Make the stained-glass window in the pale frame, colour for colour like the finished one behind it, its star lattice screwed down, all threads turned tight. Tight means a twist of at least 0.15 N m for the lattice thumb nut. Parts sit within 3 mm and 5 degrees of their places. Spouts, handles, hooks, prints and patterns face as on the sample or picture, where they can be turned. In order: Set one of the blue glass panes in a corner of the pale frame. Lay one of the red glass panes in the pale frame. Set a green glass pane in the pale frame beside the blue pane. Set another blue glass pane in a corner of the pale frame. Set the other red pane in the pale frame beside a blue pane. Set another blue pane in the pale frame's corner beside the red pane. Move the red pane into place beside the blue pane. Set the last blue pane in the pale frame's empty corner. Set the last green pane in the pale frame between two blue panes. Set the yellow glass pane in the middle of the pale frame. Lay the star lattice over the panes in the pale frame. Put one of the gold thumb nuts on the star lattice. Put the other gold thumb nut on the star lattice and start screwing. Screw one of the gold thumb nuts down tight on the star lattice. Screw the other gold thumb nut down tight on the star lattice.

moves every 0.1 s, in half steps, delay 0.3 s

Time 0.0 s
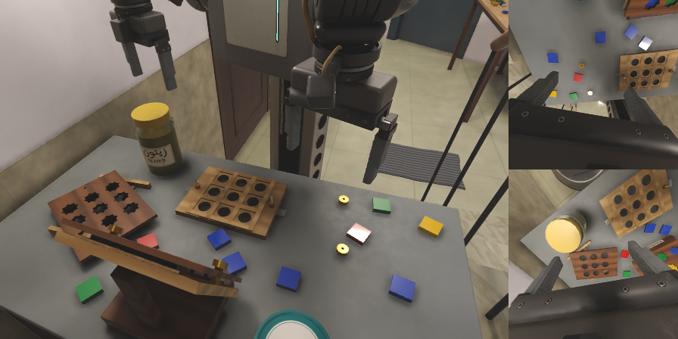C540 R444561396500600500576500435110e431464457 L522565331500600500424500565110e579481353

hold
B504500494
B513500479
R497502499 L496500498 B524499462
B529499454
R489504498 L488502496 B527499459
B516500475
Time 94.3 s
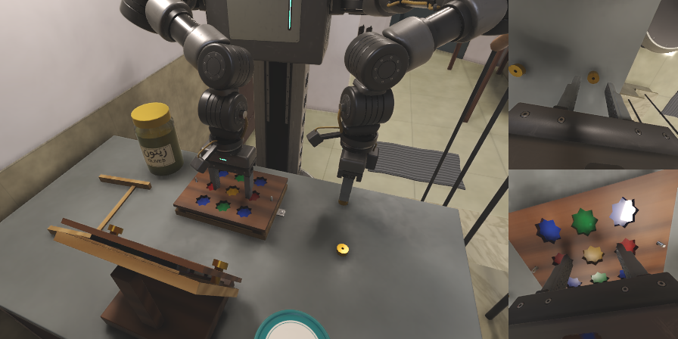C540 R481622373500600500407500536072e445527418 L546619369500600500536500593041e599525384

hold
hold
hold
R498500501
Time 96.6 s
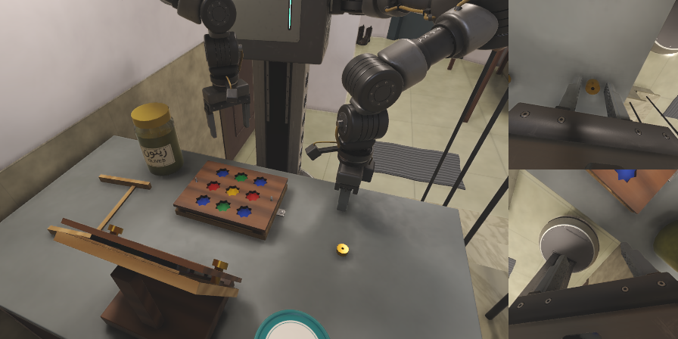C540 R478610424501600499414500449088e425509424 L546628369500600500536500593038e598530384

hold
R500500500502500499500
hold
hold
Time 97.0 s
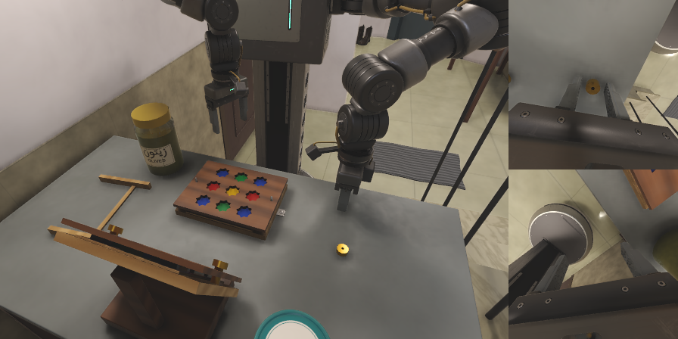C540 R478610429500600500425499434088e426508424 L546628369500600500536500593038e598530384

L500500500500500500461
hold
hold
hold
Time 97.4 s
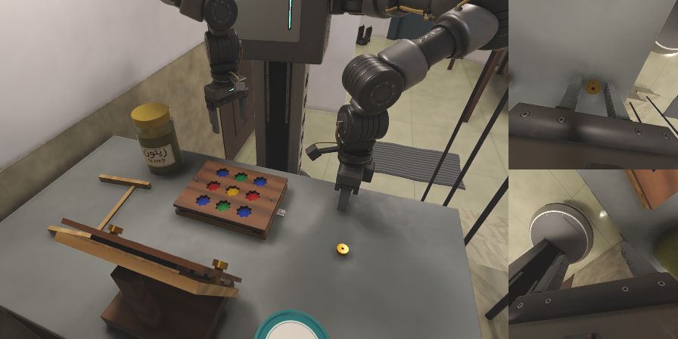C540 R478610429500600500425500433088e426508424 L546628369500600500536500593038e598530384

hold
hold
L498488501
L498472501
L487450502
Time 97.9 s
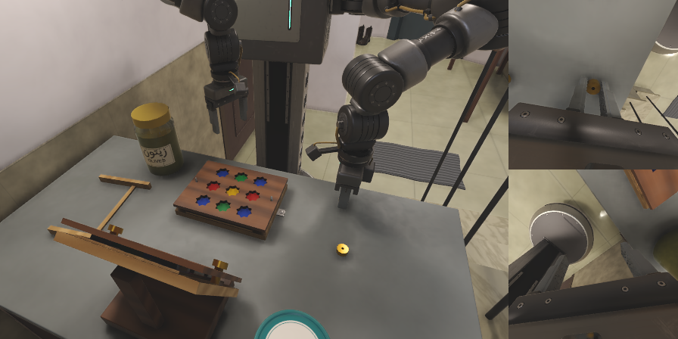C540 R478610429500600500425500434088e426508424 L546628369500600500536500593021e598530384

L469430504
L441428509
L417446514e426462488
L398468515e409474485
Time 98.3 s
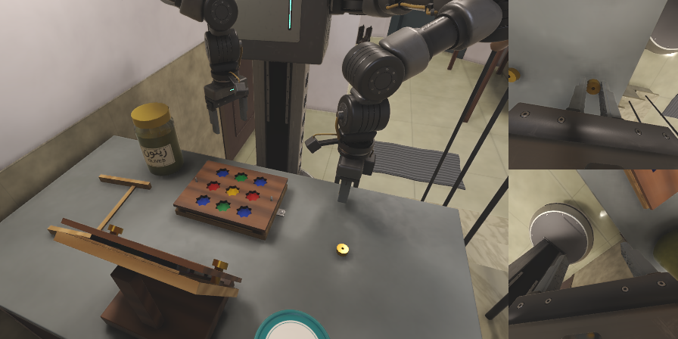C540 R478610429500600500425500434088e426508424 L545621369500600500536500593021e598527384

L390484518e394476488
L389494519e393478494
R501500502 L390498518e390486499
L390500518e393496504
